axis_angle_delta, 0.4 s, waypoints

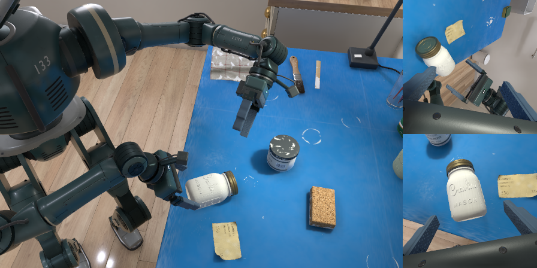R 398 240 862, 19 56 -80, 94 -33 0, 110. L 404 401 983, 39 -73 -56, 27 -50 83, 110. Camera 811 -20 1668, -51 37 -77, 59 81 0

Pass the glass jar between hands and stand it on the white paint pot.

right position: 0.8 4.3 -7.1; rotation: -0.08 0.45 0.89 0.5
